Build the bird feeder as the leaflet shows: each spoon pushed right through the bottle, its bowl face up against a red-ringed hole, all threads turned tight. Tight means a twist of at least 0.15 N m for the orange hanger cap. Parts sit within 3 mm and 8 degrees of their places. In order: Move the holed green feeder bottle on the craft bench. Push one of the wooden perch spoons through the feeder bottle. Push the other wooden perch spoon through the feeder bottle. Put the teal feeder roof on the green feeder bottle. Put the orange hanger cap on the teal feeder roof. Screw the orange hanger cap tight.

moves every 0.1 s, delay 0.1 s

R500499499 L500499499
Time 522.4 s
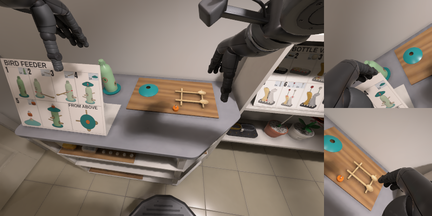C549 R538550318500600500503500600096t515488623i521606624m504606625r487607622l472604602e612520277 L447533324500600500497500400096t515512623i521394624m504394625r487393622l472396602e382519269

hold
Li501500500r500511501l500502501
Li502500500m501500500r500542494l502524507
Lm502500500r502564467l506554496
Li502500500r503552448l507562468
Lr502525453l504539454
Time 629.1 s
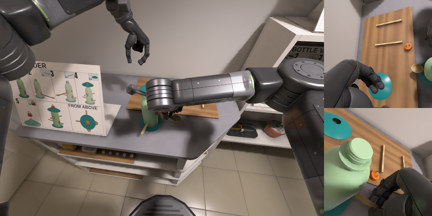C549 R506602330499600496541504591006t515536625i524556626m507557625r490542557l478541553e575544304 L474561368470594485416466458028t515475625i523432625m507431626r490460566l479461560e429519302

R498499500
R498499500
hold
hold
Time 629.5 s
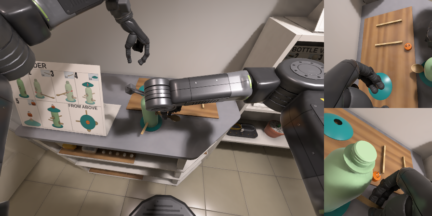C549 R505602330499600496541504591006t515536625i524556626m507557625r490542557l478541553e574544305 L474561368470594485416466458028t515475625i523432625m507431626r490460566l479461560e429519302

hold
R499499500
R497498500500500499500
R495498501
R496498501
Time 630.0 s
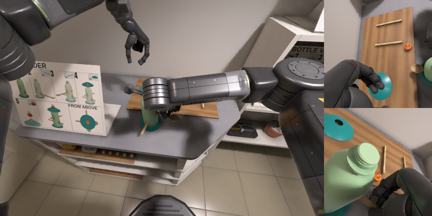C549 R504601331500600496541504591006t515536625i524556626m507557625r490542557l478541553e573544305 L474561368470594485416466458028t515475625i523432625m507431626r490460566l479461560e429519302

R498499500t501510497m500497499
R499499499
R500499499
hold
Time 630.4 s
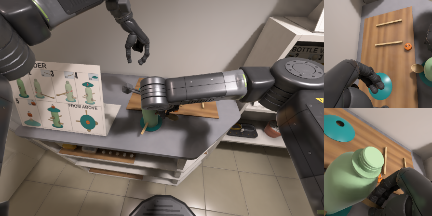C549 R503601331500600496541503591006t515536625i524556626m507557626r490542557l478541553e571544305 L474561368470594485416466458028t515475625i523432625m507431626r490460566l479461560e429519302

Rt501507498i499497499m499497499
Rt500502500i500499500m500499500
Rt500499500i500501500m500501500
Rt500499500i500501500m500501500
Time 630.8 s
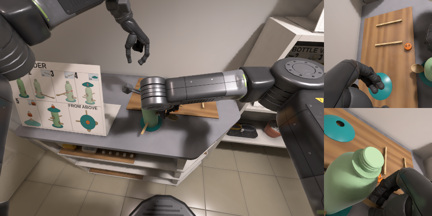C549 R503601331500600496541503591008t515535625i524557626m507558626r490542557l478541553e571544305 L474561368470594485416466458028t515475625i523432625m507431626r490460566l479461560e429519302

Rt500498500i500502500m500502500
Rt500498500i500503500m500503500
Rt500495500i500505500m500505500r500500501l500500501
Rt500496499m500504499r500500502l500499504
